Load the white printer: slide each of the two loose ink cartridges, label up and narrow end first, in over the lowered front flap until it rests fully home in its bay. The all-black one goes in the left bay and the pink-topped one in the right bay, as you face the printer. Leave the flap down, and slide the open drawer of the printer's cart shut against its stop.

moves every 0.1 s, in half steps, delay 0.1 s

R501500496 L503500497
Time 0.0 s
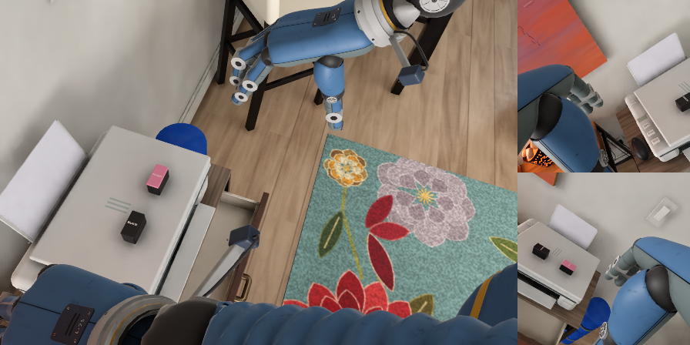C559 R529645371500600500404500529154t526483696i537667699m507668700r478668694e630496346 L465647273500600500596500471153t526517696i537333698m507332700r478331694e575512232

Ri499500500m500497500
Ri496500500m500469498r500484502
Ri493500499m501431477r500434490
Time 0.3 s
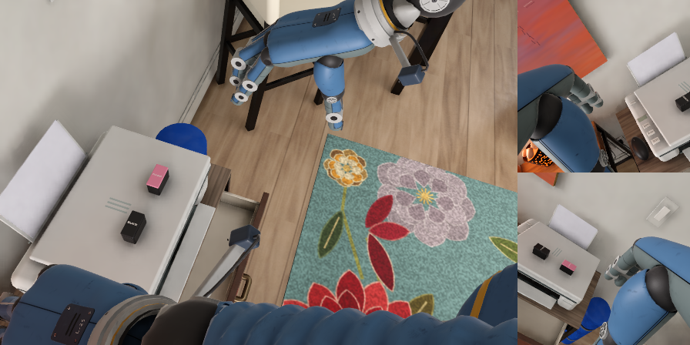C559 R529645371500600500404500529154t526483696i536667698m507665700r478668694e630496346 L465647273500600500596500471153t526517696i537333698m507332700r478331694e576512232

Ri492500499m503416440r502407454
Ri494501499m503441434r504423417 L501502498
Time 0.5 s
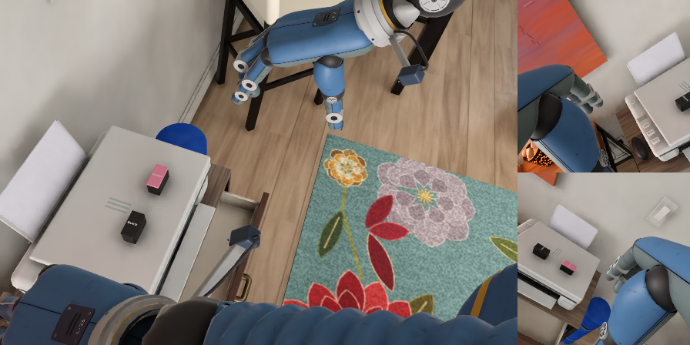C559 R529645371500600500404500529139t526483696i533666698m507629694r478640695e630496346 L465647273500600500596500471153t526517696i537333698m507332700r478331694e576512232

Rm503476455r504467428
Ri499500500m501494483
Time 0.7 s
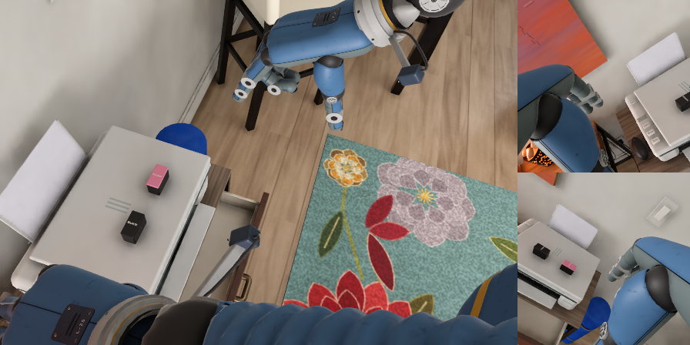C559 R529645371500600500404500529113t526483696i528667697m510576643r480570644e630496346 L465647273500600500596500471153t526517696i537333698m507332700r478331694e576512232

Rm500498490
Rt500501500i500499500m500500493r500500498
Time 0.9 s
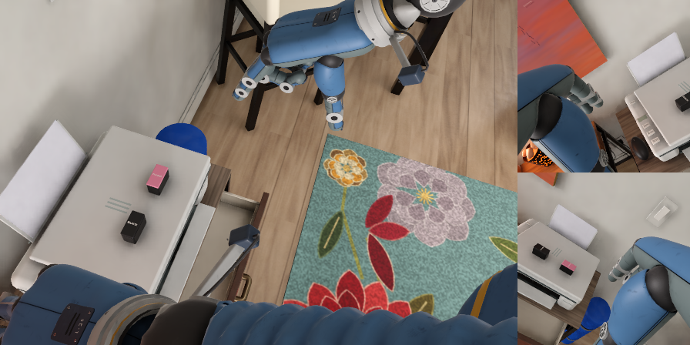C559 R529645371500600500404500529111t526482696i527668697m511570626r482565608e630496346 L465647273500600500596500471153t526517696i537333698m507332700r478331694e575512232

R498504499497500501500t500509502i499491503
R491510501495500502500t500514502i500486502
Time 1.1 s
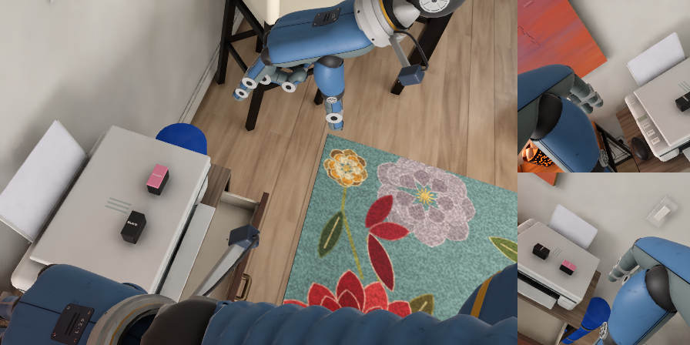C559 R529645371500600500404500529110t527482696i527667698m510570621r482565607e630496346 L465647273500600500596500471153t526517696i537333698m507332700r478331694e575512232

R480520503490500504500t500514501i500482501
R468528504485500505500t500508500i500488500
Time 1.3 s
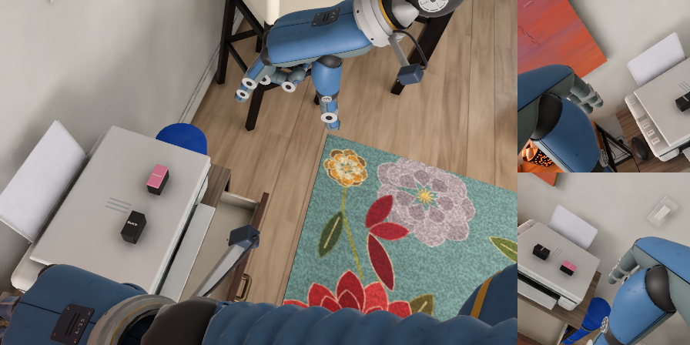C559 R528645371500600498404500529094t527492698i527654700m511570620r482565607e629498351 L465647273500600500596500471153t526517696i537333698m507332700r478331694e575512232

R460536508480500507500i500489500
R458540509477500508500i500487500
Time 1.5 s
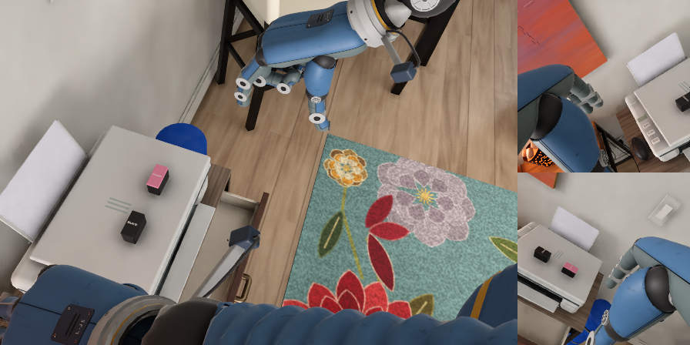C559 R525647371499600495404500529085t526498700i527647700m511570620r482565607e628499354 L465647273500600500596500471153t526517696i537333698m507332700r478331694e575512232

R455540510477500510500t500504498i500488500
R456540508477500510500t500510500i500488500 L503500497
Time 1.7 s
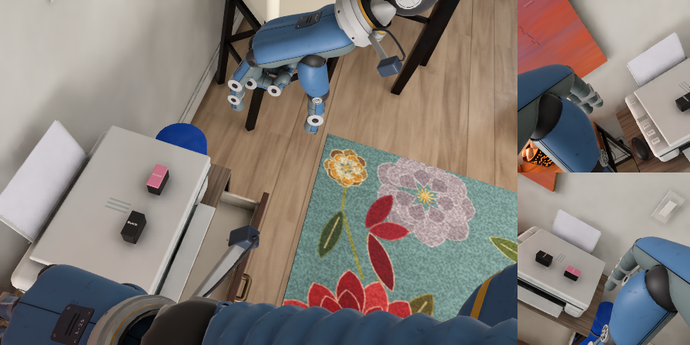C559 R522650371498599489404501529080t527499698i527640700m511570620r482565607e627503363 L465647273500600500596500471153t526517696i537333698m507332700r478331694e575512232

R456540508477502510500t500512500i500488500
R454542507477502510500t500512500i500488500
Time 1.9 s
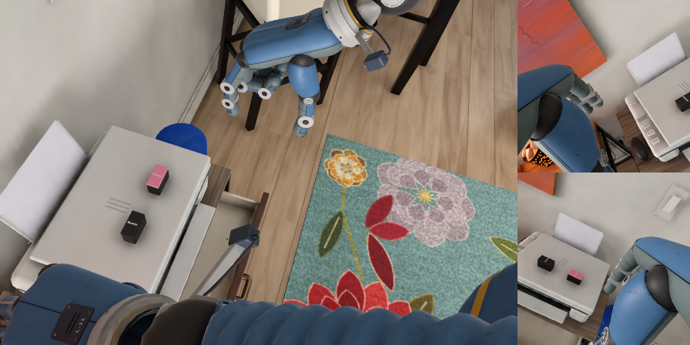C559 R517654372496598482404501529072t527504698i527632700m511570620r482565607e626508374 L465647274500600500596500471153t526517696i537333698m507332700r478331694e575512232

R454542507476502512500t500511500i500495500
R453542509476502512500t500511500i500495500
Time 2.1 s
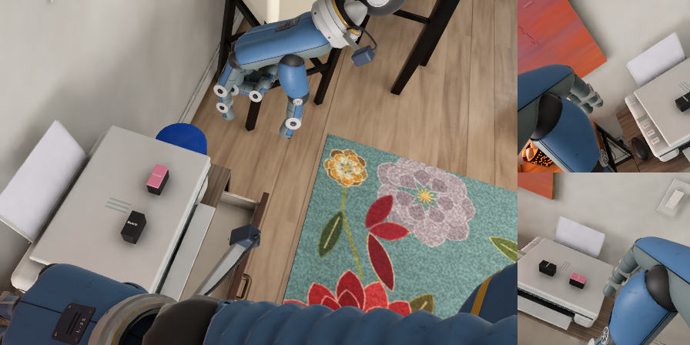C559 R513657372494597476404501529060t527511698i527624700m511570620r482565607e625514383 L465647274500600500596500471153t526517696i537333698m507332700r478331694e576512232

R453542509476502512500t500511500
R453542509476502512500t500511500
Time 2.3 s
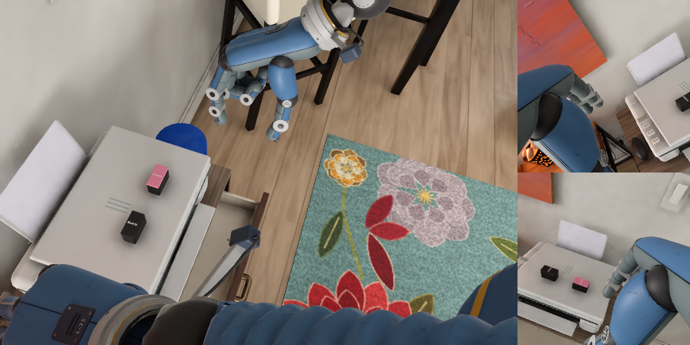C559 R508662373491594467404501529050t527520698i527621700m511570620r482565607e624526396 L465647273500600500596500471153t526517696i537333698m507332700r478331694e576512232

R454542507476502512500t500501500i500497500m500500499
R454542507476502512500t501509499i501488498m500500496r500500496
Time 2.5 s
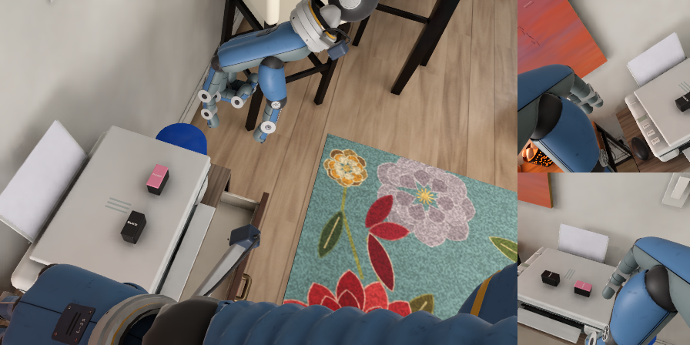C559 R504665373490592461404501529042t527527698i527620700m511570620r482565607e623534404 L465647274500600500596500471153t526517696i537333698m507332700r478331694e576512232

R454540507476502512500t500501500i500499500m500500499r500500499
R455542510474502511500t500512499i500493499m500500498r500500498
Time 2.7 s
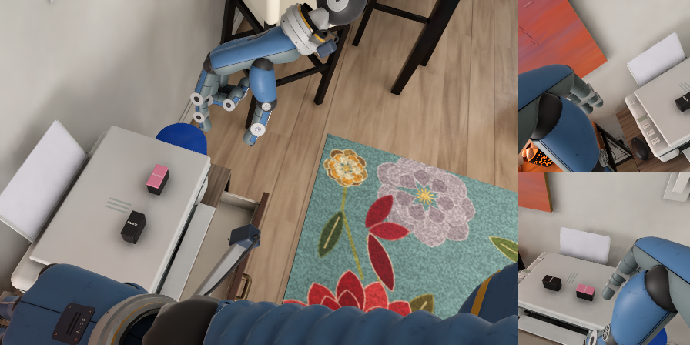C559 R500668373488588455404501529036t527529698i528613699m511570617r482565605e623544411 L465647274500600500596500471153t526517696i537333698m507332700r478331694e576512232

R455542510476502512500t499500501i498506501m500500503r500500502
R455542510476502512500i499505500m500500502
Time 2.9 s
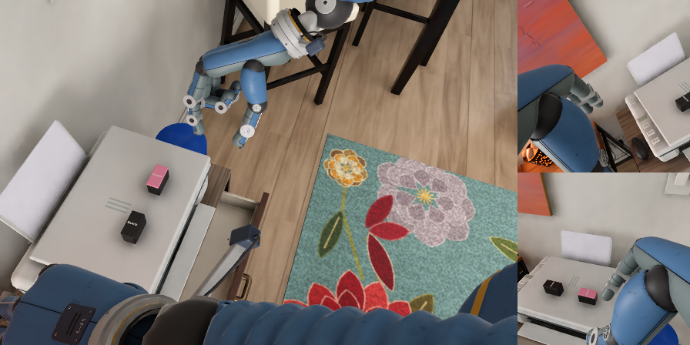C559 R496671373487586450404501528035t527531698i527614699m511570618r482565605e623549414 L465647273500600500596500471153t526517696i537333698m507332700r478331694e576512232

R453542509476504512500t500496500
R453542509476504512500
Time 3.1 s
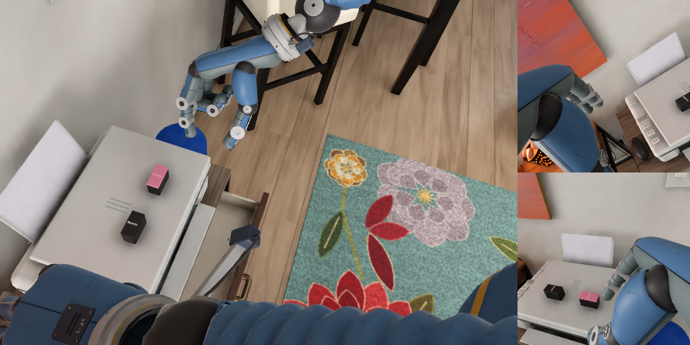C559 R492674374485582445404501528036t526532698i527617700m511570619r482565606e623560419 L465647274500600500596500471153t526517696i537333698m507332700r478331694e576512232

R453544509478504511500
R453542509481504510500
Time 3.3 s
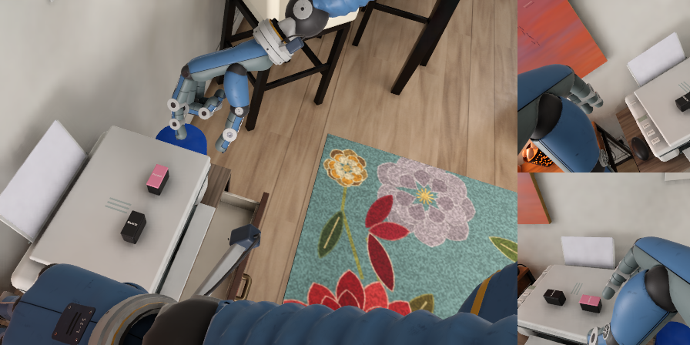C559 R487678374483577438404502528038t527530698i527619699m511570619r482565606e623576423 L465647274500600500596500471153t526517696i537333698m507332700r478331694e576512232

R454542507484504508500
R455542505485506509500
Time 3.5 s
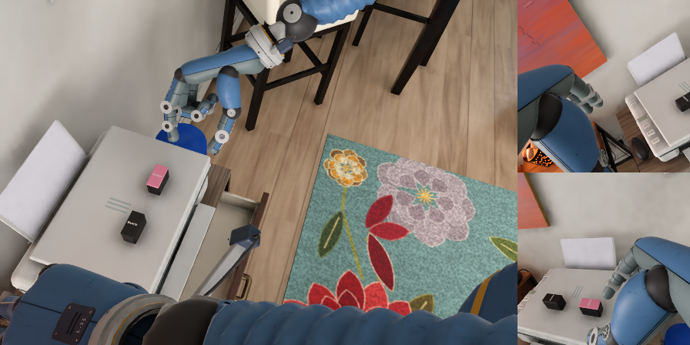C559 R484681375483574435404501527039t527530698i527619699m511570619r482565606e622580424 L465647274500600500596500471153t526517696i537333698m507332700r478331694e576512232

R454542503486506507500
R454542503488506508500
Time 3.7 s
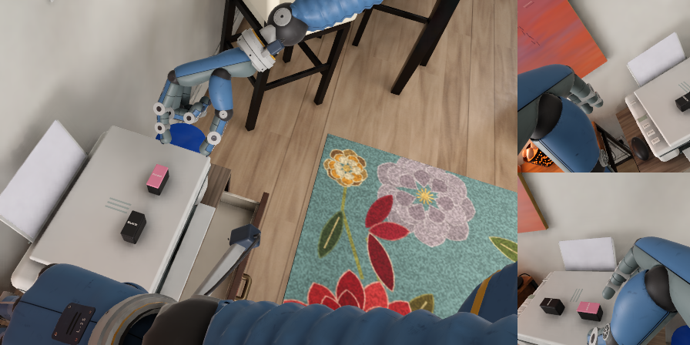C559 R479685376481570431404501528039t527530698i527619699m511570619r482565606e619592423 L465647274500600500596500471153t526517696i537333698m507332700r478331694e576512232

R458536502489504506500
R468530500491504505500
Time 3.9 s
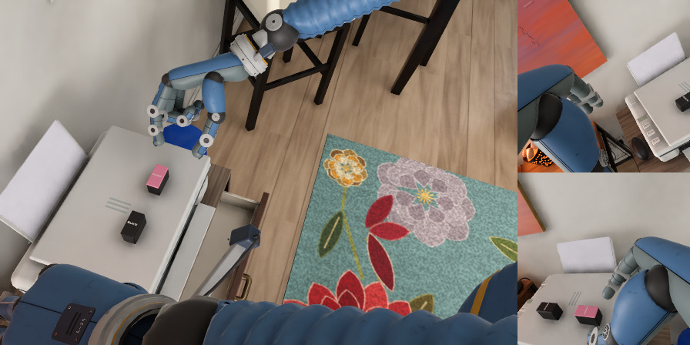C559 R476687376480568429404501528039t527530698i527619699m511570619r482565606e618595423 L465647274500600500596500471153t526517696i537333698m507332700r478331694e576511232

R480520501
hold
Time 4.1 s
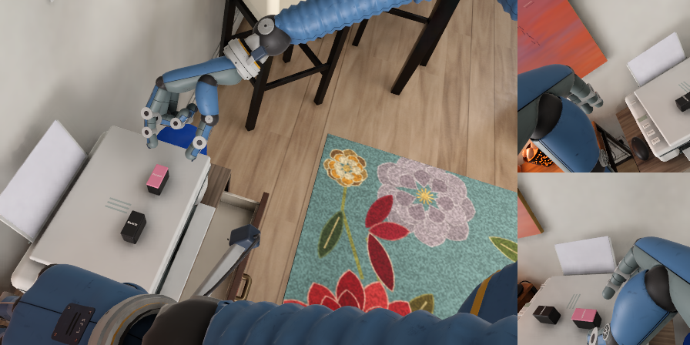C559 R472690377479566427404501528039t527530698i527619699m511570619r482565606e616601421 L465647273500600500596500471153t526517696i537333698m507332700r478331694e576511232

hold
hold
